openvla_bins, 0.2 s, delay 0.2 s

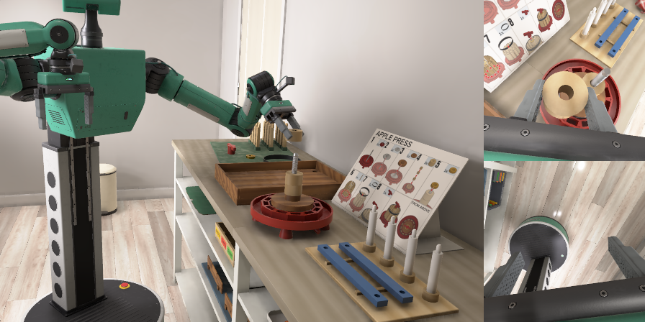R -434 -97 1105, -5 97 26, -65 16 -74, 110. L 164 -85 1404, 49 81 -32, -68 13 -72, 50. Base. Camera 530, 5 -97 -26

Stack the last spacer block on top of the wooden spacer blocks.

128 128 128 128 128 128 255 127 137 106 128 143 133 95 128 128 128
